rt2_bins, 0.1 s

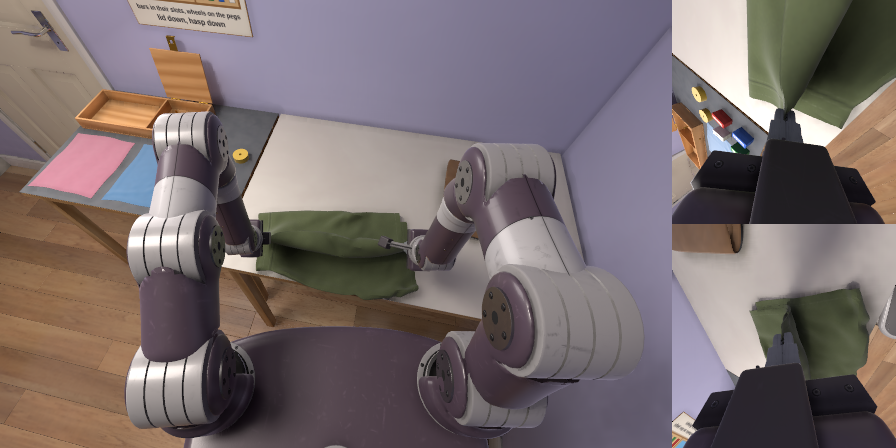R 410 -196 910, 52 -1 -85, -85 3 -52, 3. L 468 222 860, 51 5 -86, -86 1 -51, 4. Base. Head 0 58. Camera 12 0 1663, 53 0 -85, 0 -100 0

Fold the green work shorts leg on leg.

0 121 127 119 128 120 127 248 124 128 124 129 120 128 250 128 128 128 128 128
